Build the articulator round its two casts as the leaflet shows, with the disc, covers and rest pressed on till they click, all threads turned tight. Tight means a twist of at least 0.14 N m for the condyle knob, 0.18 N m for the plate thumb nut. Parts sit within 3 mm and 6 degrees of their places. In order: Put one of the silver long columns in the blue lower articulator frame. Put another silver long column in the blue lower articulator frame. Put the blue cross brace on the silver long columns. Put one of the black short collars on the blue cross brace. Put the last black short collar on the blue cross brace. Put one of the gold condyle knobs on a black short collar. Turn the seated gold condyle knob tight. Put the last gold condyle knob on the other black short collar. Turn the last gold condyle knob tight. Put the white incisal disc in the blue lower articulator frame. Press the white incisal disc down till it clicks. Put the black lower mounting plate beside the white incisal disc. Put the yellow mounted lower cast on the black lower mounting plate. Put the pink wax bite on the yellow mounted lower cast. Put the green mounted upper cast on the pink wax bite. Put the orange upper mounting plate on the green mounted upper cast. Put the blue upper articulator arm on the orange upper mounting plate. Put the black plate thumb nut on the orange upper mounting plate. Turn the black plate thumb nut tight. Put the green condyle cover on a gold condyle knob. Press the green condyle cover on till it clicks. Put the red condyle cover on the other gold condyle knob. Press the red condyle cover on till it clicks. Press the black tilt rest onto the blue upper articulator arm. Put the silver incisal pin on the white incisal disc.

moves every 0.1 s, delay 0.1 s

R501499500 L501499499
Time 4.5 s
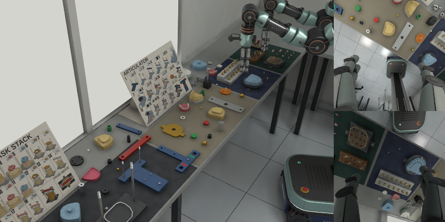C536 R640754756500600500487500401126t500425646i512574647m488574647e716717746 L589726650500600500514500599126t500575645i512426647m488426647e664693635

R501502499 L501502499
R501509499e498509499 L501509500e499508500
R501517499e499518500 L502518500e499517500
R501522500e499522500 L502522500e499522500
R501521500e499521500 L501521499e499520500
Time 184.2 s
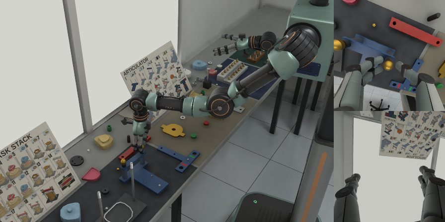C536 R567723689411525538464512407126t500425646i512574647m488574647e693724641 L472777560500600500516500599024t500521645i512480646m488480646e549707541

L501498500500483501500t500496500i500504500m500504500
L501499500500494501500t500496500i500504500m500504500
L501499500500499500500t500496500i500504500m500504500
Lt500496500i500504500m500502500
Lt500499500i500501500m500501500
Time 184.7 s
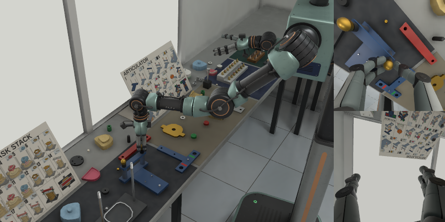C536 R567723689411525538464512407126t500425646i512574647m488574647e693724641 L472776560500600500494500600014t500516645i512485647m488485647e549708541

L501499500500501500500t500492496i500507497m500507497
L502499500500507500500t500483492i500513494m500514494
L502499500500516500500t500478489i500517492m500518492
L502498499500532500500
L502498499500546500500
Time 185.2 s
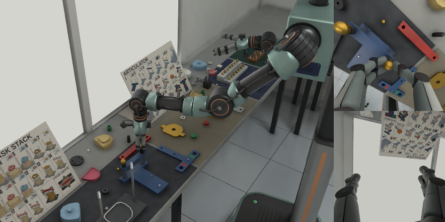C536 R567723689411525538464512407126t500425646i512574647m488574647e693724641 L472777560500600500511500599010t500513645i512487646m488487646e549708541

L502498499500553501500i500516493
L502498499500556501500
L502498498500556500500
L502498498500555500500
L501498498500556500500
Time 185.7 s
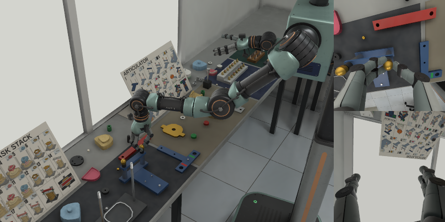C536 R567723689411525538464512407126t500425646i512574647m488574647e693724641 L473777560500600500589500546009t500513645i512487646m488487646e550709540

L501498498500556500500
L501498498500555500500
L501498498500556501500
L501498499500555501500
L500498499499555500500
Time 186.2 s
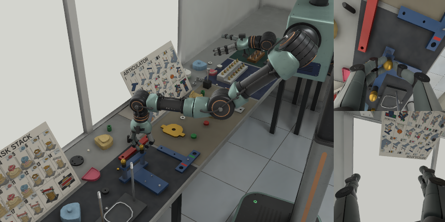C536 R567723689411525538464512407126t500425646i512574647m488574647e693724641 L473777559499600500585501448009t500513645i512487646m488487646e550709540

L500498499499556500500
L500498499500556500500
L500498499500556500500
L500498500500555500500
L500498500500555500500
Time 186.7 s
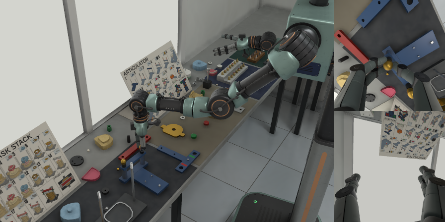C536 R567723689411525538464512407126t500425646i512574647m488574647e693724641 L472777559500600500500500400009t500513645i512487646m488487646e549708540

L500498500500555500500
L500498500500556501500
L501498501500555501500
L501498501499556501500
L501498501499554500500t500484492i500512495m500512495
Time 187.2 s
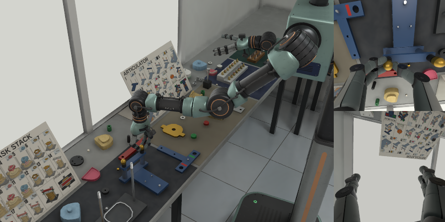C536 R567723689411525538464512407126t500425646i512574647m488574647e693724641 L472777559500600501415500447009t500513645i512487646m488487646e549707540

L501498501500546500500t500495498i500504499m500504499
L501498500500532500500t500501500i500499500m500499500
L501498500500511500500t500502500i500498500m500498500
L501498499500489500500t500503500i500497500m500497500
L502499499500468500500t500503500i500496500m500496500
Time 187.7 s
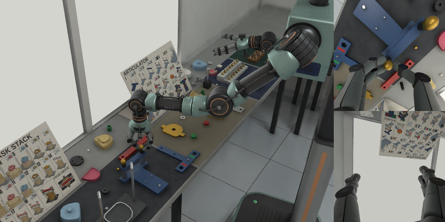C536 R567723689411525538464512407126t500425646i512574647m488574647e693724641 L472777559500600500400500497014t500516645i512484646m488484646e548707541

L502499499500453500500t500505500i500495500m500495500
L502499499500445500500
L502499499500445500500t500503500
L502499499500444500500
L502499499500445500500t500501500
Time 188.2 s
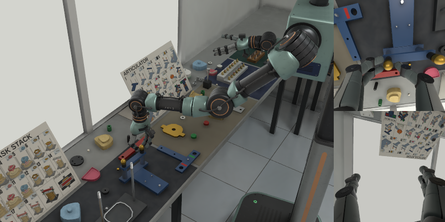C536 R567723689411525538464512407126t500425646i512574647m488574647e693724641 L472777559500600500438500421025t500521645i512479646m488479646e549707540

L502499499500444500500
L503499500500445500500
L503498500500444500500
L503499500500444500500
L502499500500445500500
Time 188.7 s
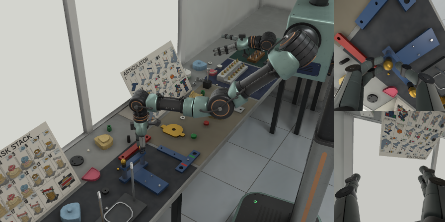C536 R567723689411525538464512407126t500425646i512574647m488574647e693724641 L473777559500600500535500406026t500522645i512479646m488479646e550708540

L502499501501445500500
L502498501501445501500
L501499501500445500500
L501499501500445500500
L501498501500445500500
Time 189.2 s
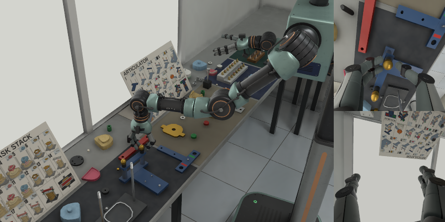C536 R567723689411524538464512407126t500425646i512574647m488574647e693724641 L473777559500600500598500481026t500522645i512479646m488479646e550708540

L501499501500446500500
L501499501500444500500
L501499501500444500500
L500499500500444500500
L500498500500445500500
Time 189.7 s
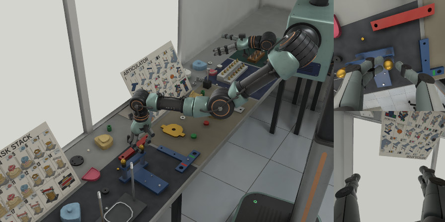C536 R567723689411525538464512407126t500425646i512574647m488574647e693724641 L473777560500600500568500574026t500522645i512479646m488479646e549708541

L500498500500448501500t500497500i500503500m500504500
L500499500500455501500t500496500i500504500
L501499500501467500500m500504500
L501499500501482500500t500496500i500504500m500504500
L501499500t500496500i500504500m500504500
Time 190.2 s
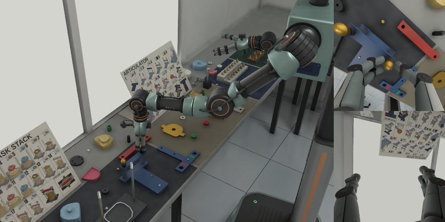C536 R567723689411525538464512407126t500425646i512574647m488574647e693724641 L472777560500600501496499600018t500518645i512483646m488483646e549708541

Lt500496500i500504500m500504500
Lt500501500i500504500m500502500
L501499500500501500500t500496499i500503499m500503499
L501499500500507500500t500487495i500509496m500510496
L502499500500516500500t500480491i500514494m500515494
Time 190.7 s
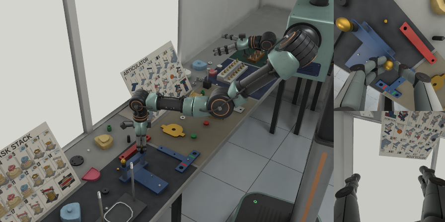C536 R567723689411525538464512407126t500425646i512574647m488574647e693724641 L472777560500600501498499600012t500515645i512486646m488486646e549708541

L502498500499532500500t500485493i500511495m500511495
L502498499499547500500i500511496m500512496
L502498499500555500500t500485494
L502498499500555500500
L502498499500555501500
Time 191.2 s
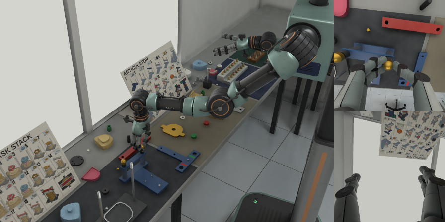C536 R567723689411525538464512407126t500425646i512574647m488574647e693724641 L473777560500600500572500570010t500514645i512487646m488487646e550708541

L502498499500555500500t500484493i500512496m500512495
L502498498500556500500i500513495
L501498498500556500500m500513495
L501498498500556500500
L501498498500555500500t500482491i500514494m500514494
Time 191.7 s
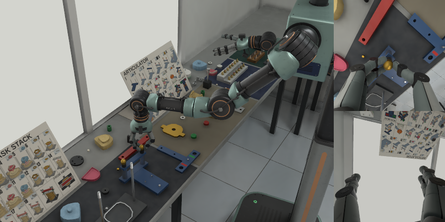C536 R567723689411525538464512407126t500425646i512574647m488574647e693724641 L473777559500600500597500476010t500514645i512487646m488487646e550709540

L500498499500556500500
L500498499500556500500
L500498499500555500500t500480490i500516493m500516493
L500498499500556501500
L500498499500556501500t500479489m500517492
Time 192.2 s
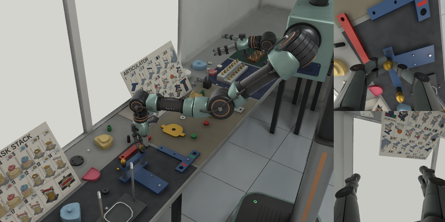C536 R567723689411525538464512407126t500425646i512574647m488574647e693724641 L472777559500600500530501405009t500513645i512487646m488487646e550708540

L500498500499555500500i500517493
L500498500499556500500
L500498500500556500500
L500498500500557500500
L501498501500556500500
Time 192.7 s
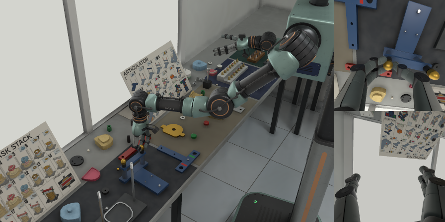C536 R567723689411525538464512407126t500425646i512574647m488574647e693724641 L472777559500600500435500424009t500513645i512487646m488487646e549707540

L501498501499556501500
L501498501500554501500t500484493i500513495m500513495
L501498501500544500500t500495498i500504499m500504499
L501498500500531500500t500501500i500499500m500499500
L501498500500510501500t500502500i500498500m500498500
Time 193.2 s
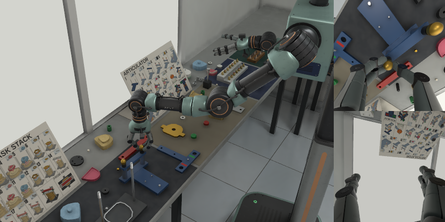C536 R567723689411525538464512407126t500425646i512574647m488574647e693724641 L472777559500600500400500499012t500515645i512486647m488486647e548707541

L501499499500490501500t500503500i500497500m500497500
L502499499500468500500t500503500i500496500m500496500
L502499499500452500500t500505500i500494500m500494500
L502499499500446500500
L502499499500445500500t500503500i500497500m500497500
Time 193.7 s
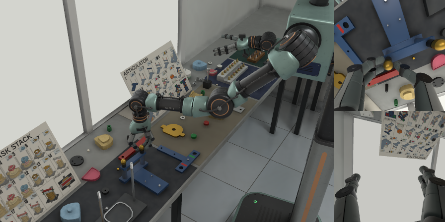C536 R567723689411525538464512407126t500425646i512574647m488574647e693724641 L472777559499600500418499442024t500520645i512480647m488480647e549708540

L502499499500446500500t500502500i500499500
L502499499501444500500
L502499499501444500500
L503499499500445500500
L503499500500444499500
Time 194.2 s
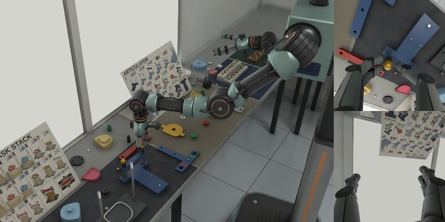C536 R567723689411525538464512407126t500425646i512574647m488574647e693724641 L472777558499600500505500400026t500522645i512479647m488479647e550708540

L503499501501444500500
L502498501501444500500
L502499500500444500500
L501498501500445500500
L502499501500444500500
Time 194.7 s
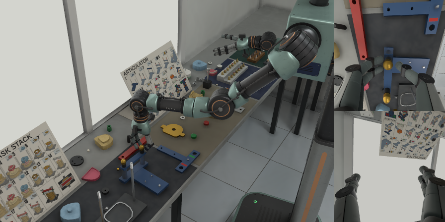C536 R567723689411525538464512407126t500425646i512574647m488574647e693724641 L473777559500600500587500452026t500522645i512479647m488479647e550708540

L501499501500444500500
L501499501500445500500
L501498501500445500500
L501498501500444500500
L500499501500444501500
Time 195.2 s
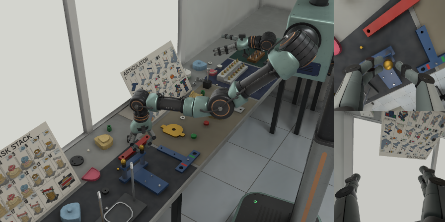C536 R567723689411525538464512407126t500425646i512574647m488574647e693724641 L473777560500600500587500550026t500522645i512479647m488479647e550708541

L500499501500445501500
L501499500501444500500
L500499500501446500500t500496500i500504500m500504500
L500499500500456500500t500495500i500505500m500505500
L501498500500467500500i500505500m500505500
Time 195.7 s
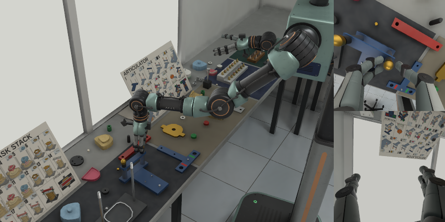C536 R567723689411525538464512407126t500425646i512574647m488574647e693724641 L472777560500600500510500600021t500519645i512481647m488481647e549708541

L501498500500483500500t500495500i500505500m500505500
L501499500500494500500t500495500i500505500m500505500
L501499500t500495500i500505500m500505500
Lt500497499i500503499m500503499
L501499500500502500500t500488495i500509496m500510496
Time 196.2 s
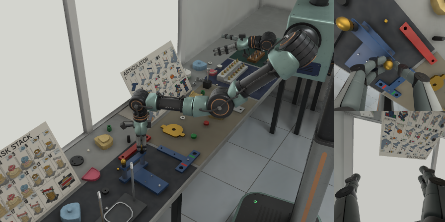C536 R567723689411525538464512407126t500425646i512574647m488574647e693724641 L472777560500600500494500600013t500515646i512485647m488486647e549708541

L501499500500507500500t500480490i500516493m500516493
L501499500500516500500t500478488i500517492m500517492
L502498500500532501500t500478488i500518492m500518492
L502498499500547501500t500478489
L502498499500554500500
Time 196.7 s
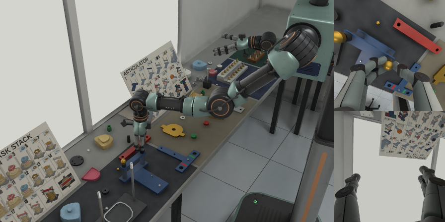C536 R567723689411525538464512407126t500425646i512574647m488574647e693724641 L473777560499600500537500593009t500513645i512487646m488487646e550708541

L502498499500556500500
L502498499500556500500
L502498499500557500500
L501498498500556500500
L501498498500556500500
